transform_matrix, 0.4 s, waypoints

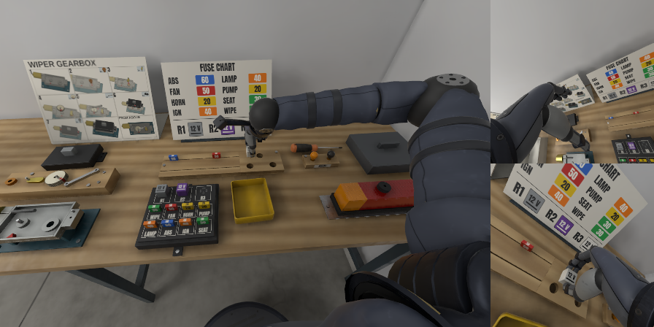R 552 -205 79, 0 0 -100, 96 -26 0, 23, tips 15 27 124, 24 65 125, 7 65 126, -9 40 58, -21 40 53. L 586 58 524, 0 0 -100, -100 0 0, 96, tips 15 12 123, 21 -106 124, 4 -106 125, -13 -107 122, -28 -104 102. Base. Head -20 47. Camera 124 -28 507, 64 -23 -73, -34 -94 0
right matrix: 0.265 0.964 0.000 0.552 0.964 -0.265 0.003 -0.205 0.003 -0.001 -1.000 0.079; gripper: 0.023; thumb: 0.015 0.027 0.124; index: 0.024 0.065 0.125; middle: 0.007 0.065 0.126; ring: -0.009 0.040 0.058; little: -0.021 0.040 0.053
left matrix: 0.000 -1.000 0.000 0.586 -1.000 0.000 0.001 0.058 -0.001 0.000 -1.000 0.524; gripper: 0.096; thumb: 0.015 0.012 0.123; index: 0.021 -0.106 0.124; middle: 0.004 -0.106 0.125; ring: -0.013 -0.107 0.122; little: -0.028 -0.104 0.102
base: 0.000 0.000 0.000
head: -0.350 0.821

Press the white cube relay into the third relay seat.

right matrix: 0.265 0.964 -0.003 0.512 0.964 -0.265 0.002 -0.108 0.001 -0.003 -1.000 0.080; gripper: 0.008; thumb: 0.017 0.046 0.119; index: 0.023 0.055 0.123; middle: 0.006 0.055 0.122; ring: -0.010 0.041 0.056; little: -0.021 0.041 0.051
left matrix: 0.000 -1.000 -0.001 0.587 -1.000 0.000 0.000 0.059 0.000 0.001 -1.000 0.523
